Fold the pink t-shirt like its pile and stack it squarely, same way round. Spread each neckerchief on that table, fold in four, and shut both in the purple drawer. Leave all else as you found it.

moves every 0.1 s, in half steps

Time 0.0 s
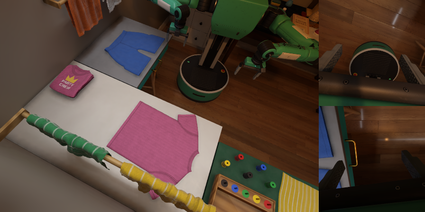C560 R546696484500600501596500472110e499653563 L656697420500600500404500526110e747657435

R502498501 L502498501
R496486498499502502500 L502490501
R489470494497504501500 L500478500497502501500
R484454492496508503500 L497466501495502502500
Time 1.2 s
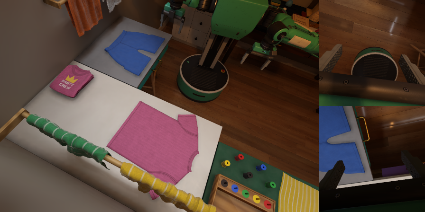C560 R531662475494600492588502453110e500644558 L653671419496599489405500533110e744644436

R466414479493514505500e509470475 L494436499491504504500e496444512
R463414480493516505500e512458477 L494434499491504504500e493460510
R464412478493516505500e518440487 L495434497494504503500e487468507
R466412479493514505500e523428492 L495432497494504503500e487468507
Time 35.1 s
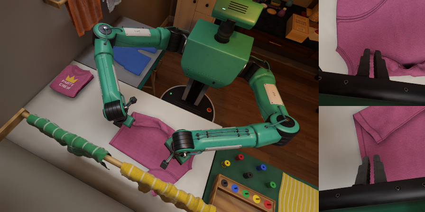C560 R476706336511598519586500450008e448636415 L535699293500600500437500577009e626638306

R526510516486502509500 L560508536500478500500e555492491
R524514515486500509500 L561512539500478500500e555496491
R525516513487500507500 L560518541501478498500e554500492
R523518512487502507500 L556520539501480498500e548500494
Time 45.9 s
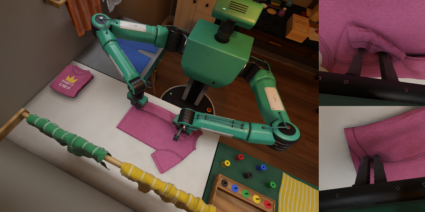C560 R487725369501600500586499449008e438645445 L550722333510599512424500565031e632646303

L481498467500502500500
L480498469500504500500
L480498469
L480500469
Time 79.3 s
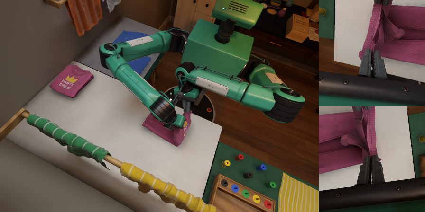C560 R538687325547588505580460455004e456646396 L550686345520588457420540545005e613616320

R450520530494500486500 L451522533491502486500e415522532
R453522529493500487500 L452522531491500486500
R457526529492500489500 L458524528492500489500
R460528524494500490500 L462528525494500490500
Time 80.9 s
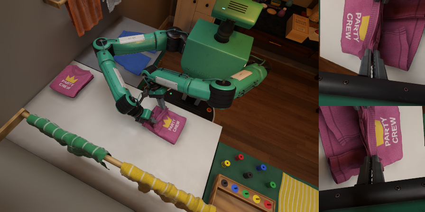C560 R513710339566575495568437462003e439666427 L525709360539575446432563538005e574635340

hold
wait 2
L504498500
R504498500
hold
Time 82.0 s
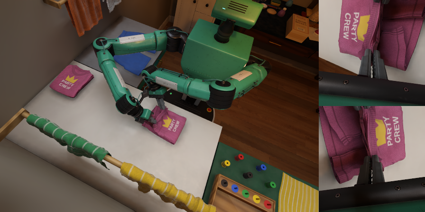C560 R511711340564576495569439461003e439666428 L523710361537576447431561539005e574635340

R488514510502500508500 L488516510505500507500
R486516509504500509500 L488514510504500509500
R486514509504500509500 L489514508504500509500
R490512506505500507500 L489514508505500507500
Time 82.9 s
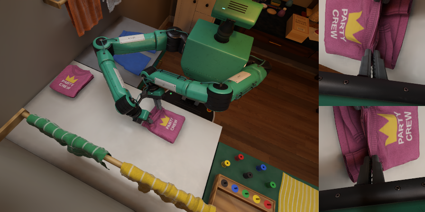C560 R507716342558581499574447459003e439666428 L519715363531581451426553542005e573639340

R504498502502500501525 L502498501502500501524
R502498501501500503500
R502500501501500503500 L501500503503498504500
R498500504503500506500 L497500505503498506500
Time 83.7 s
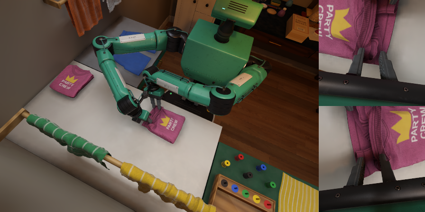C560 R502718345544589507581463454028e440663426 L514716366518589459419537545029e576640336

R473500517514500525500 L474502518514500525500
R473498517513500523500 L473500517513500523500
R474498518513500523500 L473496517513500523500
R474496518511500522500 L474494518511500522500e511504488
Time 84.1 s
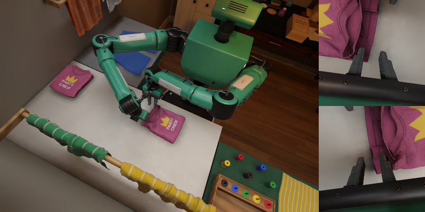C560 R497718348530594515585480452028e441659424 L509716369503594467414520548029e578643333

R477494517510500519500 L477496517510500519500e506504492
R479492514510500519500 L479494514511500517500
R485488510509500516500 L485488510509500516500
R492482507507500513500 L492482507507500513500
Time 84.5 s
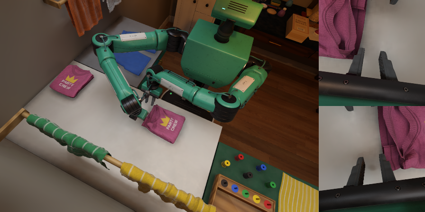C560 R492716351516596522587497451028e441655422 L504715372489596475413503549029e580643330

R494470506506500510500 L494470506506500510500
R497460505506500510500 L497458505506500510500
R498450504504500509500 L499452502504500509500
R501450503503500506500e506472492 L501452503503500506500
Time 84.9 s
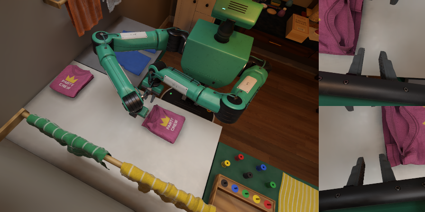C560 R490707352510596526587504451028e442651420 L503706372483596478413496549029e583641328

R501468503 L501468503
R502488501
hold
hold
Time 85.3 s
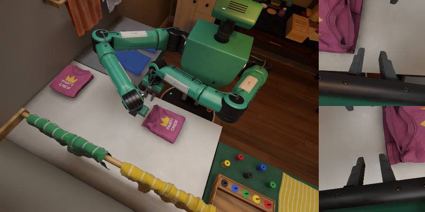C560 R490705352509596526587505451028e443648420 L502703373482596479413495549029e584639328

R523498487498500499497 L516498491499500497497
R543498475496500498500 L529498479498502495500
R550498470495500497497 L536498474498502495500e526490482
R547498471495500497500 L535500478498500495497e526492482
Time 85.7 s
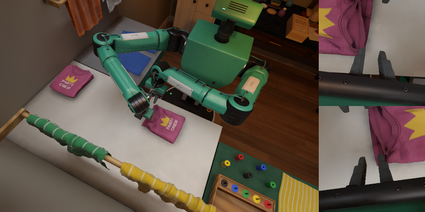C560 R497705347511596524587503451022e445649415 L507703369485596478413498549026e588638325

R541498474496500498497 L530498482
R540500476497500496500 L529500484499500497497
R536504479499500497497 L530504482
R533510481 L528510486500500500497
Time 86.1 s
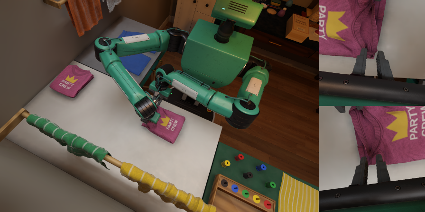C560 R506706342513597523587500451016e448649408 L514704364487597477413500549017e593638321

R529518484499500502497 L524518488500500500500
R524526488e512506477 L521528491500500500497
R515530492498500499497 L514530494
R506528497 L507528499500500500497
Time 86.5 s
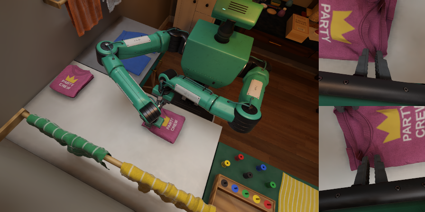C560 R510711339512597522587500451010e451651403 L517710362487597478413500549014e596641319

R496524503500500500497 L498524504
R490522506 L492522507500500500497
R487520507500500500497 L489520508
R487520507 L491518509500500500497
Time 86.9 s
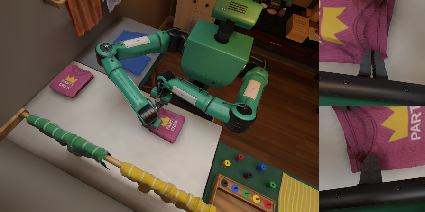C560 R508716340512597523587500451000e450653404 L515715363487597478413500549005e593644319

R487518507 L492518507
R489516508 L492516507e486504509
R488514505 L492514507e486504509
R488512505 L494512508
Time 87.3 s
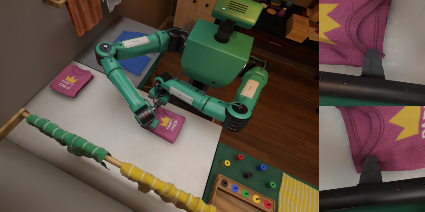C560 R505721341513597522587500451000e448655406 L513719365487597478413500549000e590645321

R488510505 L494510508
R490508506 L493508505
R495504504
L501500503
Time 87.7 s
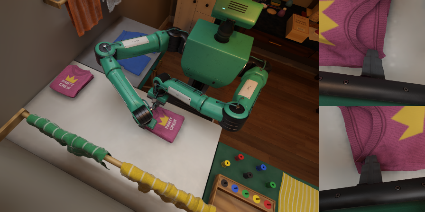C560 R503722342513597523587500451000e447656408 L511721366487597478413500549000e589647322

hold
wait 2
R499500502 L502500501
R498502504 L500502500
R498502504 L499502502
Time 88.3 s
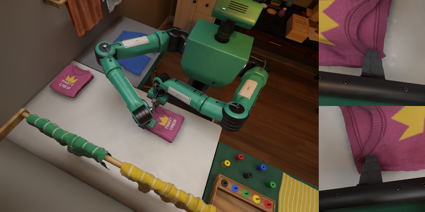C560 R502723342513597523587500451000e447657408 L511721366487597478413500549000e588647322

R498500504 L499502502
R496500503 L499502502
R496502503 L499502502
hold
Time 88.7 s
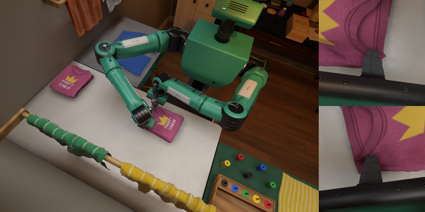C560 R501723342513597522587500451000e447657409 L511722366487597478413500549000e588647323

hold
hold
R502484501 L502486501
R502466501 L502472501
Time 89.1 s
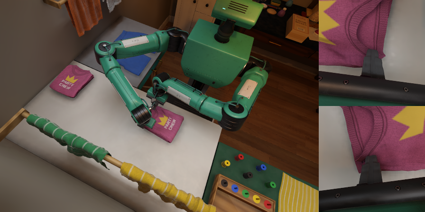C560 R501721342513597522587500451000e447656409 L511720366487597478413500549000e588647323

R504458502 L503464499
R504460500 L504464500
R504474500 L504478500
hold
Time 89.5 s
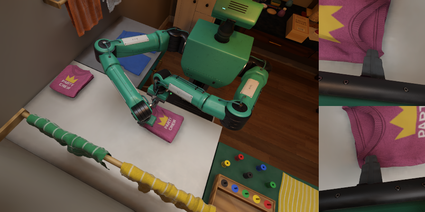C560 R501714343512597522587500451000e447653409 L511714366487597478413500549000e589644322

hold
L502498501
R502496501500500500540 L504494502498500499540
R503484499500500500540 L505480498498500499540
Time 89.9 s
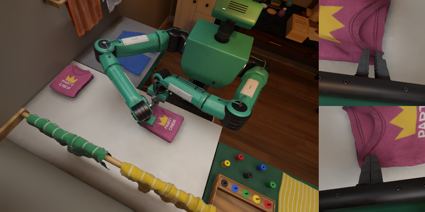C560 R501714342513597523587500451011e447653409 L511714366488597477413501549022e589644322

R504472500500500500540 L508464498500500500540
R506470501499500502534 L514456494
R507474499 L523456492499498502500
R508476498497500501500 L535456485497498501500e532470487
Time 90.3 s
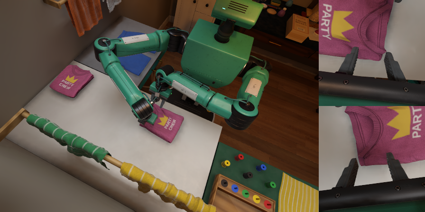C560 R502708342512597522587500451055e447651409 L515705364487596477413500549051e593639321

R511478497497500501500 L546454477497498501500
R514478499496500503500 L559452470496498503500
R517480498496500503500 L571452465494498503500
R518482496496500503500e506484492 L577454462495498502500
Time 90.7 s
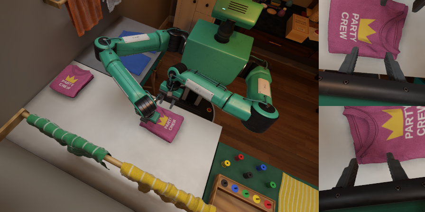C560 R505704341511598519587500451055e448649408 L528695357485595473412500548051e605632316

R521482495495500502500 L578456460495498502500
R522484496494500503500 L578464460495498502500
R522486496494500503500 L578466460495500502500e588480479
R523490494494500503500 L574470460495500502500e587484481
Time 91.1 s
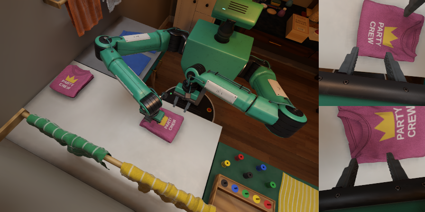C560 R509701340509599515587500451055e449646407 L545687349484594469412500547051e624627310

R522494496495500504500 L567474459495500502500e586492483
R522496496496500503500 L565476455496500503500e589498486
R525498495495500502500 L568476450495500502500
R527498496494500503500 L565476446495500502500
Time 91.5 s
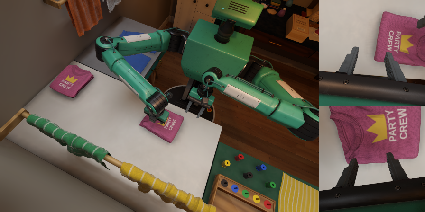C560 R513701339507599512587500451055e451645404 L557682340482593466412500547051e644626307

R528500499495500504500 L563478445495500502500
R531500501496500503500 L562480443496500503500
R534500500495500502500 L560480439496502503500
R534502500494500503500 L558484438495502502500
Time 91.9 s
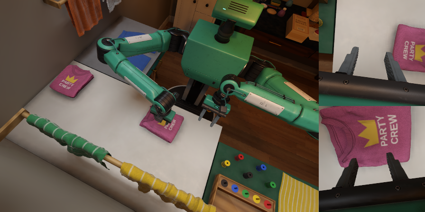C560 R521701338504600507587500451055e453644401 L572678325480591463412500548051e665629307

R533504502494500503500 L556486437495502502500e591520512
R533504502495500502500 L554486436495502502500e586520517
R535504503495500502500 L554488436495502502500e581526518
R535506503494500503500 L552490437496502503500e574530519
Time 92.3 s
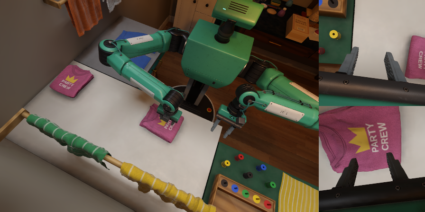C560 R527702338502600504587500451055e456643397 L583676313478589461413501550051e684634311

R533508502 L552492437496502503500e567526522
R532508504496500503500 L548494440495502502500
R530508503495500502500 L542496447495502502500
R517504502 L526498468
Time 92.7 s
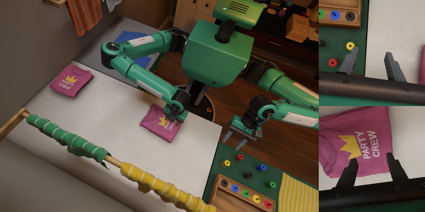C560 R535705338500600500587500451055e459643393 L595675298476588459414500551051e698640316

R505500503
R498498504500500500500
L498498504
hold
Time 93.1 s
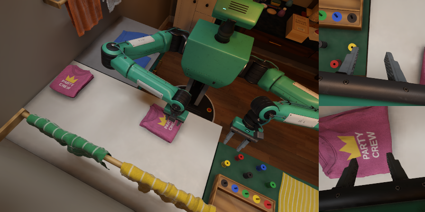C560 R535705339500600500587500451055e460643392 L595675298476588458414501551051e699641316

hold
R499500502 L498498504
hold
hold
hold
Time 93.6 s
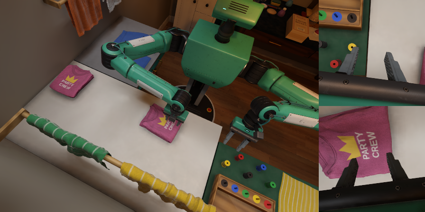C560 R535705339500600500587500451055e459643392 L595675298476588458414501551051e699641316

R501510503
R502526501501500503500
R504538502503500504500
R504542500503500504500e511514483
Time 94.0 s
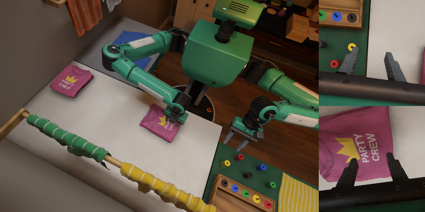C560 R535710339499600501587502451055e460645391 L595675298476588458414501551051e699641316

R504546500502500505500
R504544500
R504538502501500503500
R502530501501500503500
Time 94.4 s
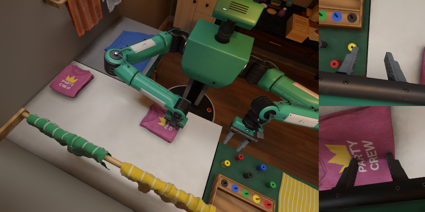C560 R536719338496600502587505451055e462649387 L595675298476588458414501551051e699641316

R502516501
hold
hold
hold
R499500502
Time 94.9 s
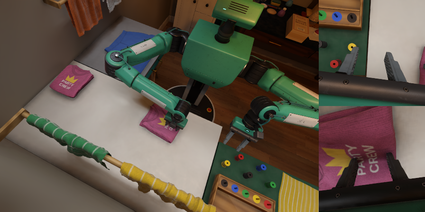C560 R537722338495600503587506451055e463650386 L595675298476588458414501551051e699641316

R499504502
hold
R501504503
R501504503
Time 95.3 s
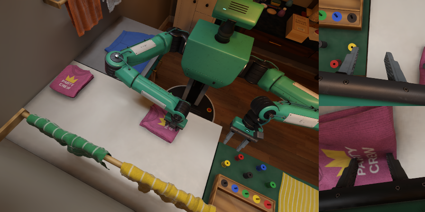C560 R537723338495600503587506451055e463650386 L595675298476588458414501551051e699641316

R499504502
R499502502
hold
R499502502
hold
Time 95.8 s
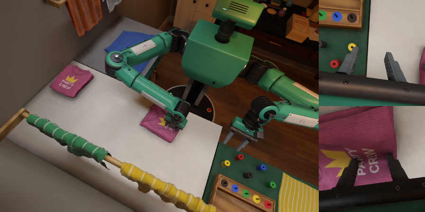C560 R537724338495600503587506451055e463651386 L595675298476588458414501551051e699641316

R499502502
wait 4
R499504502
hold
hold
hold
R499504502500500500497
R498504504
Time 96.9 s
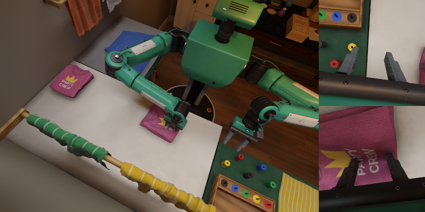C560 R537724338495600503587506451053e463651386 L595675298476588458414501551051e699641316

R494504506500500500497
hold
R496504503502500501497
hold
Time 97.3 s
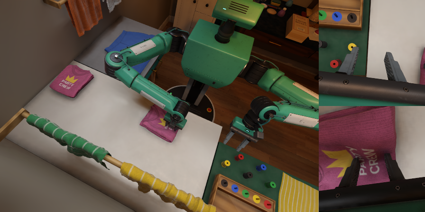C560 R536724338495600503587506451048e462651387 L595675298476588458414501551051e699641316

R498502504500500500497
hold
R499504502499500502497
hold
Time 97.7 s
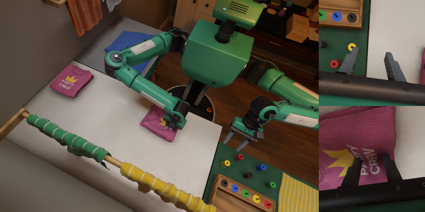C560 R536724339495600503587506451043e462651387 L595675298476588458414501551051e699641316

hold
hold
R498504504500500500497
R495504504
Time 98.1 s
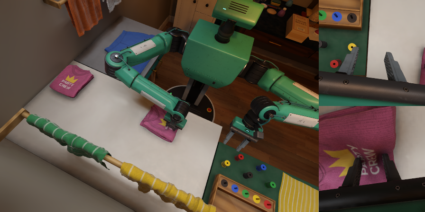C560 R536724339494600503587506451040e462651387 L595675298476588458414501551051e699641316

R493504505500500500497
hold
R498504504500502500497
hold
